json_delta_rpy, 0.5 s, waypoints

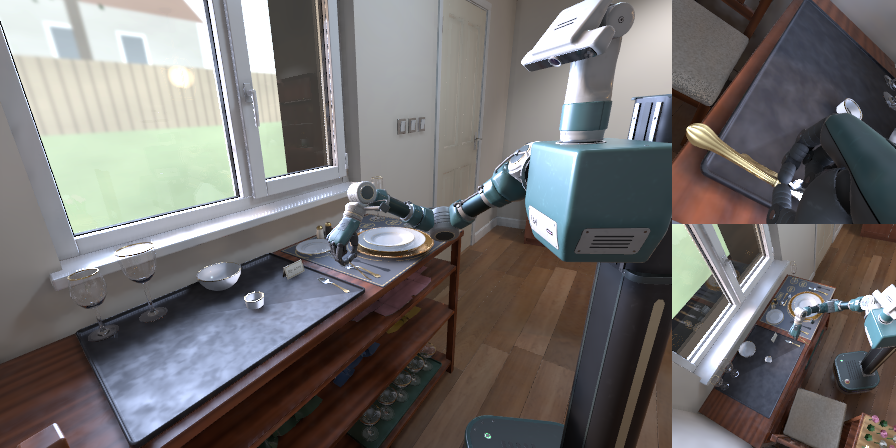R 560 -141 834, -2 -3 -100, 58 81 -3, 0, tips 18 36 107, 20 51 108, 6 45 63, -10 43 56, -22 42 51. Base. Camera 409 714 1245, 19 -93 -31, -98 -18 -7

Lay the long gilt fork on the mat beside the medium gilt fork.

{"arm": {"position": {"x": -29.8, "y": -128.5, "z": 3.2}, "rotation": {"roll": -5.5, "pitch": 4.1, "yaw": 1.9}, "thumb": {"thumb_x": 0.8, "thumb_y": 7.1, "thumb_z": -4.2}, "index": {"index_x": 0.4, "index_y": -3.6, "index_z": -1.6}, "middle": {"middle_x": 0.0, "middle_y": 0.0, "middle_z": -0.1}, "ring": {"ring_x": -0.1, "ring_y": 0.1, "ring_z": -0.1}, "little": {"little_x": 0.3, "little_y": 0.0, "little_z": -0.1}}, "base": {"forward": 0.1, "left": 0.0, "turn_left": 0.0}}
